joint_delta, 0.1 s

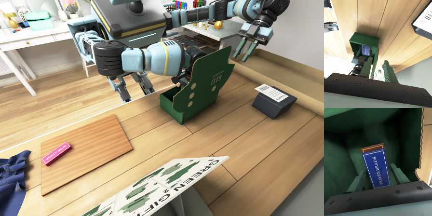R joints 131 10 -100 81 -82 82 -19, 546 -3 38, -1 0 -100, -100 3 1, 69. L joints 138 36 -89 64 -54 87 -60, 630 193 216, -3 -55 -84, 100 -3 -1, 32. Torso joints 295. Base. Camera 888 -439 503, -57 44 -69, 63 77 -2

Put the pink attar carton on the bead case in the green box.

R510504507504507510500500 L500500500501500500500500 B500500500
